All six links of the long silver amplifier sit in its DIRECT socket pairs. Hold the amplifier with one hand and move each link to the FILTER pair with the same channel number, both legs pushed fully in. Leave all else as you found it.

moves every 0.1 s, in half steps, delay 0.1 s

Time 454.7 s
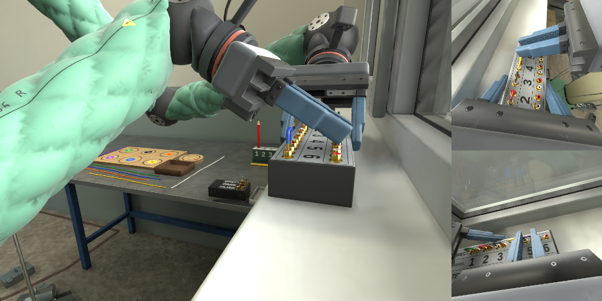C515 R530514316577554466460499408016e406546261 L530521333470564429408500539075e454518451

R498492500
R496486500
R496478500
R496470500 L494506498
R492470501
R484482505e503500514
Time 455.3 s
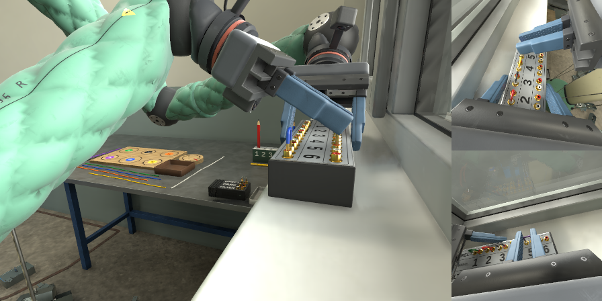C515 R530511316577554467460500408016e408546262 L530521333470564429408500539075e453518451

R471490510e489504515
R455498515
R455502515
R465506510
R482504505
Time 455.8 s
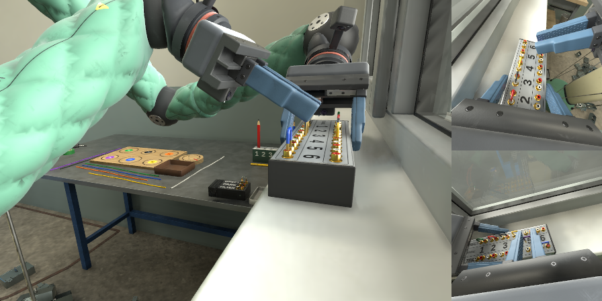C515 R522509319577554467461500408016e403547264 L530521333470564429408500539075e453518451

hold
hold
hold
R498500498
R498504498
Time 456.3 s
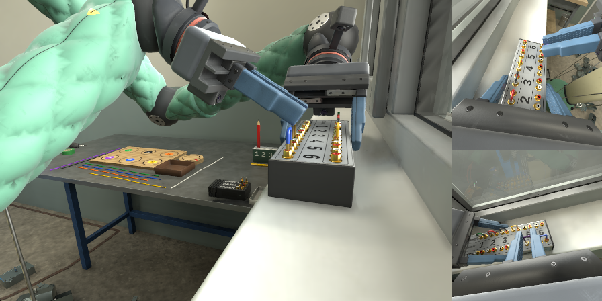C515 R520510320577554467460500408016e402547264 L530521333470564429408500539075e453518451

R498506500
R498508500
R498510498
R496512500
R498510500
